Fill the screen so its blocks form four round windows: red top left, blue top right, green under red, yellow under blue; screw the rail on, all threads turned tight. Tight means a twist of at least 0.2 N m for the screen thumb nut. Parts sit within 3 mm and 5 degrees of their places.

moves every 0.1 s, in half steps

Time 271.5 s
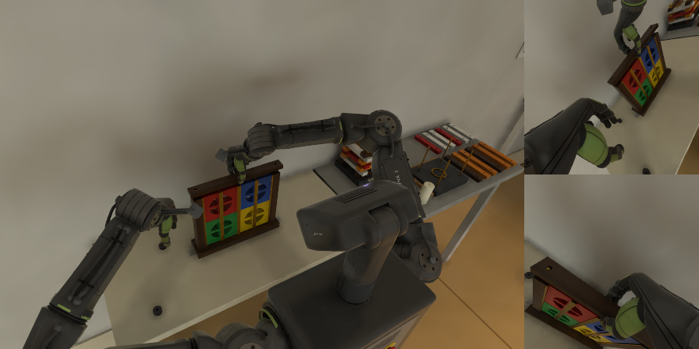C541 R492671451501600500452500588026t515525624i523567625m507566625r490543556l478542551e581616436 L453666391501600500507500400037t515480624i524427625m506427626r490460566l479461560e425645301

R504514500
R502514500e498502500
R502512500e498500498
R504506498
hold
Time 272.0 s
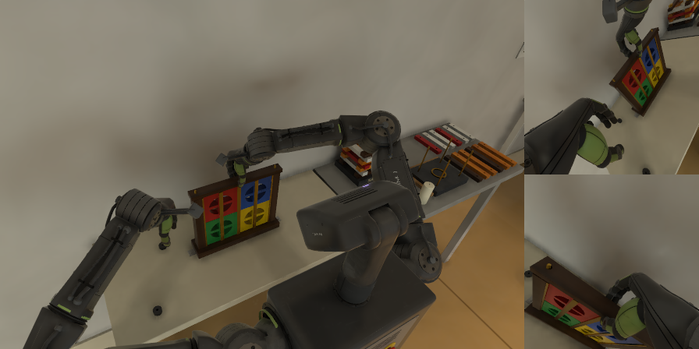C541 R492674451500600500452500588026t515525624i523566625m507566625r490543556l478542551e581616436 L453666391501600500507500400037t515480624i524427625m506427626r490460566l479461560e425645301

R504504500498500500500
hold
Rt501521494i499490497m499489496 L504496500t500502500i500497500m500498500
Rt500507499i500496499m500496499 L502484504
Rt500499500i500501500m500501500 L499478508
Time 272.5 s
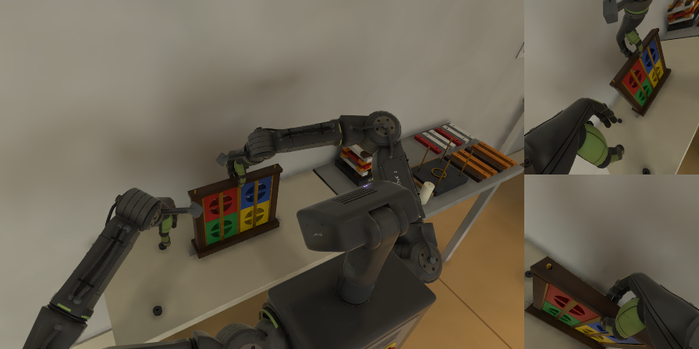C541 R492674451500600500452500588027t515525624i524567625m506567625r490543556l478542551e581617436 L453665391501600500507500400040t515481624i524425625m506426626r490460566l479461560e425644302

Rt500497500i500503500m500503500 L492496519
Rt500496500i500505500m500505500 L485524531
Rt500489500i500512500m500512500r500498504l500499504 L478554542
R502496498t500491500i500510500m500510500l500499503 L476574548
R502484498t500495500i500506500m500506500r500498507l501498506 L476582550e494512525
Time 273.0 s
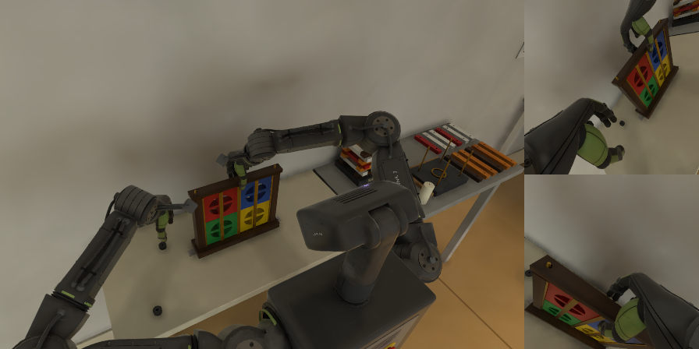C541 R492675451500600499452501588048t515515625i524578625m507578625r490541559l478541553e581617437 L448674401501600500507500400042t515481624i524425625m506425626r490460566l479461560e424646307

R502472498r500500504l500500503 L476584550500500502500e495508529
R504468500r500500502l500501503 L475580552
R504470500r500500502l500500502 L473578557
R504480500 L469576561
Rr500500502 L468572563502498502500
